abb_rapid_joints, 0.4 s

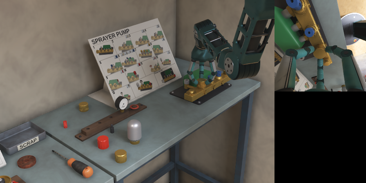R joints 25 12 94 -17 -70 -154, 454 -208 85, -1 0 -100, -64 77 1, 36, tips 0 -28 152, 22 13 152, -22 13 152. Torso joints 811. Base. Camera -405 896 707, 68 -59 -44, -67 -74 -3
MoveAbsJ [25.0,11.8,94.1,-16.9,-70.0,-154.4], vmax, fine, tool0;
g_MoveTo 36.3;
Set_thumb [0.0,-28.2,151.9];
Set_index [22.3,12.8,152.0];
Set_middle [-22.0,12.7,151.7];
Set_torso [811.3];
Set_base [0.0,0.0,0.0];

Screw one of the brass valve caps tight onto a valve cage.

MoveAbsJ [24.2,12.3,93.3,-21.3,-71.7,-146.9], vmax, fine, tool0;
g_MoveTo 17.0;
Set_thumb [0.0,-7.4,142.7];
Set_index [-2.5,-1.6,136.8];
Set_middle [3.2,-2.0,137.4];
